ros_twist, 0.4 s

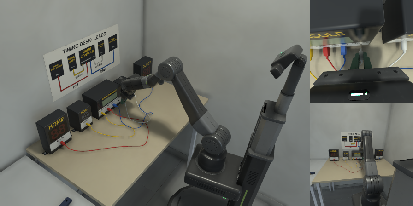R 724 -222 49, 42 -8 -90, -20 -98 0, 12. Base. Camera 11 1055 1131, 28 -75 -60, -92 -38 4

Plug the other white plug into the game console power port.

twist: {linear: {x: 0.025, y: -0.007, z: 0.001}, angular: {x: -0.02, y: -0.02, z: 0.00}}
gripper: {position: 0.000}
cmd_vel: {linear: {x: 0.000, y: 0.000}, angular: {z: 0.000}}
